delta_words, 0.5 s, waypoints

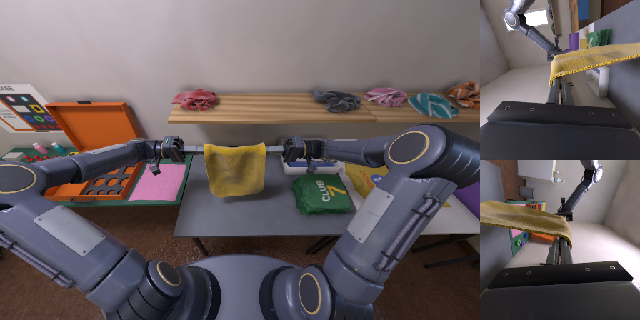R 93 414 418, -100 4 0, -3 -97 -23, 4. L -140 414 418, 100 3 1, -3 97 24, 4. Base. Head 0 48. Camera 774, 0 74 67, 100 0 0

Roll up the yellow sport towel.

R down 4 tipnear 21 cw 1 close 4 L left 2 down 4 tipnear 21 ccw 1 close 4 B500500500 E501500
